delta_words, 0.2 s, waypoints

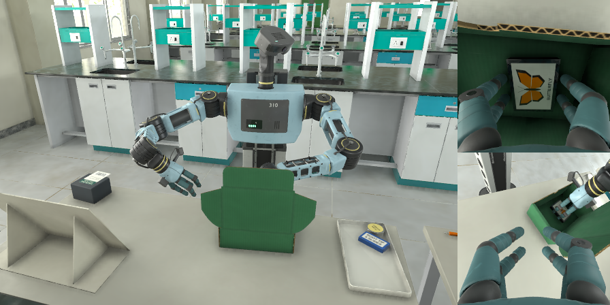R -135 586 1035, 61 76 24, 67 -33 -66, 28, tips 19 -22 131, 19 22 131, -19 22 131, -19 -22 131. L 132 745 1014, -1 100 0, 100 1 -7, 81, tips 19 48 131, 19 -49 131, -19 -49 131, -19 48 131. Base. Camera 771, 0 40 92, 100 1 0

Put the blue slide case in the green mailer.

R right 0 tipaway 0t500500500i500500500m500500500r500499500 L up 39 near 1 open 1t500501500i500500500m500500500r500500500 B500500500
